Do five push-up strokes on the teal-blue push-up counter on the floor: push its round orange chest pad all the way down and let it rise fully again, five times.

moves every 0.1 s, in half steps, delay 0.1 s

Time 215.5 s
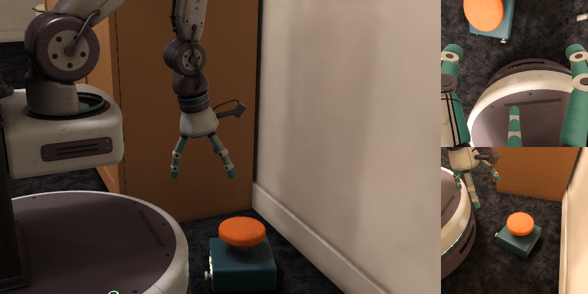C521 R495607500519598510472515405119t500431623i559534623m441534623e485494495

hold
Rt500506503i497498501m503498501
Rt500531508i486492506m514492506
Rt500558506i469482509m531482509
Rt500576491i460477506m540477506
Rt500566480i464479502m536479502
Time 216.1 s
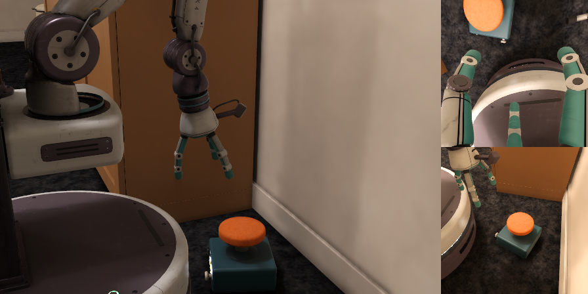C521 R495607500519598510472515405088t500460631i548528628m452528628e485494495

Rt500539482i477487499m523487499
hold
Rt500506495
Rt500505496
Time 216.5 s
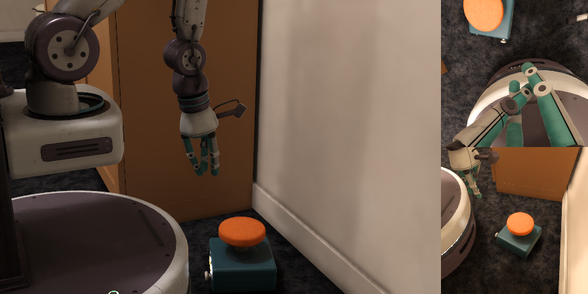C521 R495607500519598510472515405024t500523614i514508631m486508631e485494495

R507510511506504493500
R517528526513510485500
R528550544518514480500t500501499
R538564560523514480500
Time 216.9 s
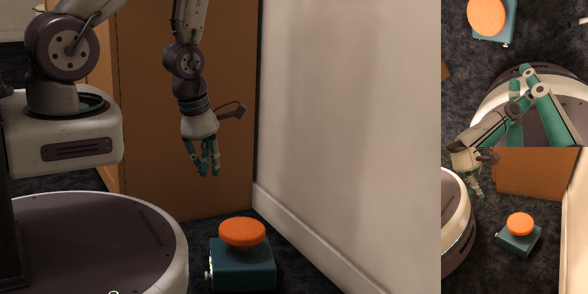C521 R497609502523596513470520407024t500528610i513507631m487507631e487498497

R543574565522514484500
R541576565521514487500
R538576560519514491500
R535576557518516495500
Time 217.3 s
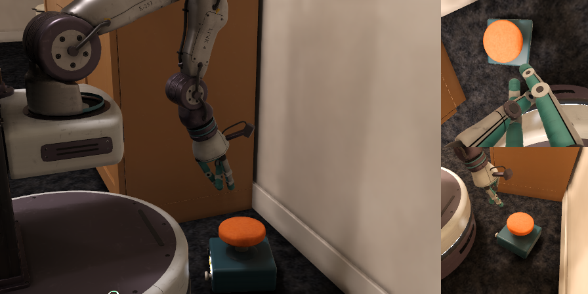C521 R505623514535591523464536414025t500528609i513507631m488507631e493515507

R533576552517518499500
R530574547516518501500
R521566534514520502500
R513552521513520506500
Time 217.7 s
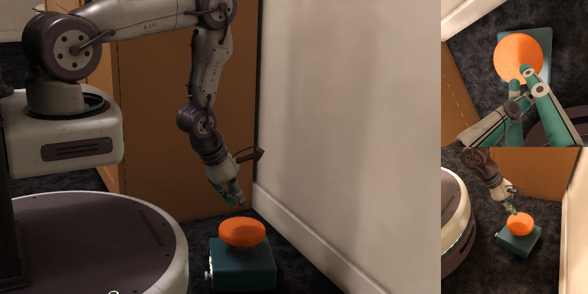C521 R512638525539587529455545423025t500528609i512507631m488507631e495532512

R507532511509518505500
hold
R500502500502502501500
hold
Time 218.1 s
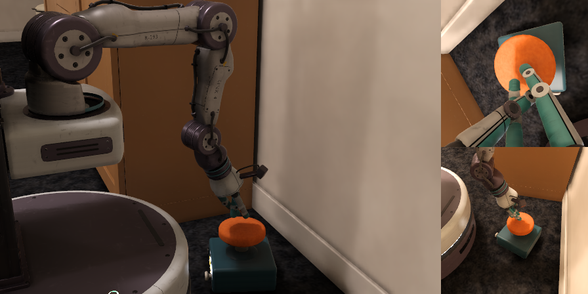C521 R514646528540587530446549431025t500528609i512507631m488507631e495540514

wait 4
R502496499
hold
R501498498
hold
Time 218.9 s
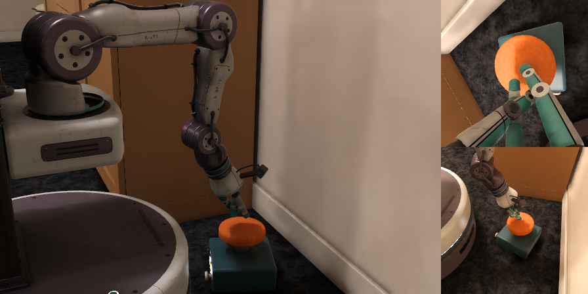C521 R515646528540587530446549431025t500528609i512507631m488507631e495539513

hold
R503510505
R507524511
R507538512500498500500
R504544507
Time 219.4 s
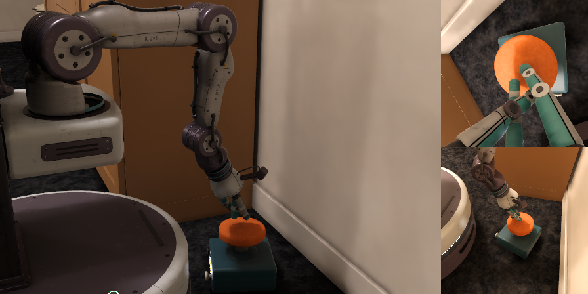C521 R515647529540587530446549431025t500528609i512507631m488507631e495541514

R501540502
R500534500
R502528501
R502524501
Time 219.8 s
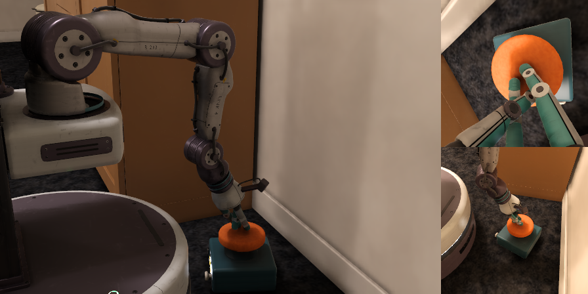C521 R515655530539587530447548431023t500528609i512507631m489506630e494549514

R502518499m497502501
R504516499
hold
hold
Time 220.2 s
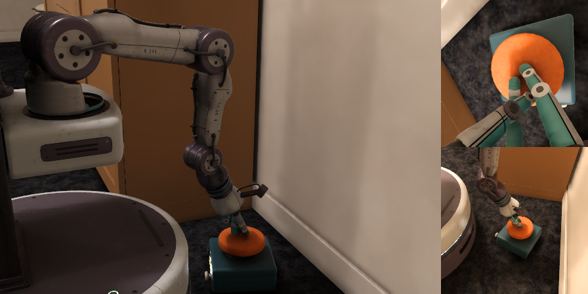C521 R515659530539587530447548431022t500528609i512507631m490506630e494552514

hold
R504510499
R504512499
Rm495503501
R507512498m492505502
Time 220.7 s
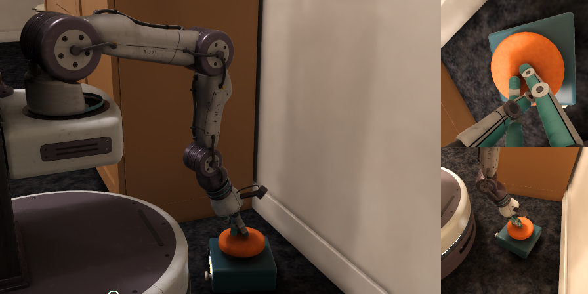C521 R515659530539587530446548431021t500528609i512507631m492505630e494553514

Rm491505502
Rm491505502
Rm490506502
R507502498m491505502
R507486498
R507468498
R505454497
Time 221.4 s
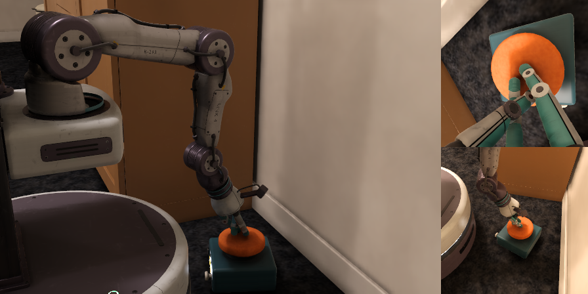C521 R515658530539587530446548431023t500528609i512507631m490506629e494551514

R502456499m492504502
R502470499
R501494498m496502502
R501518498m503498500
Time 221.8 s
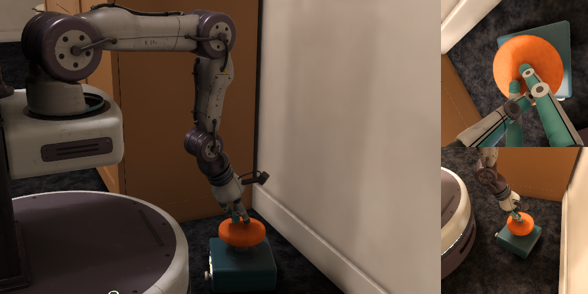C521 R515651530539587530447548431027t500528609i512507631m485509631e494544514

R500536500m505497499
R500546500m504498499
R502546499m504498499
R503538497m504498499
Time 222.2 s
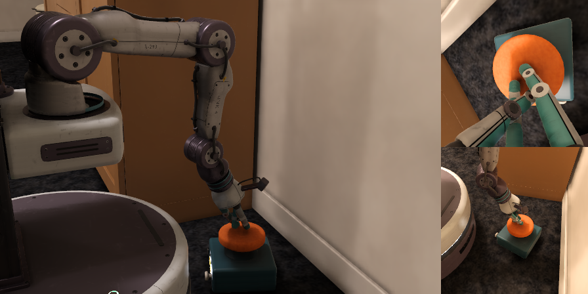C521 R515654530539587530447548431027t500528609i512507631m485509631e494549514

R503524497
R502502499500500500500
hold
hold
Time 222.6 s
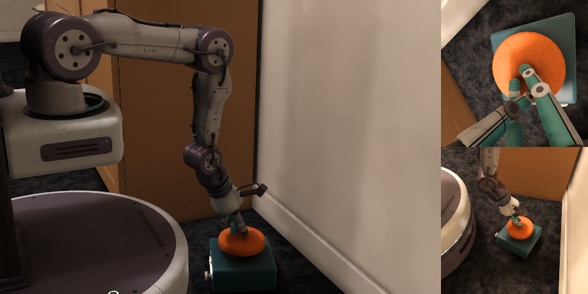C521 R515658531539587530446548431024t500528609i512507631m489507630e493551515

hold
Rm499501500
hold
R507496496m498501501
R509486497m499500500
R507470496m499501501
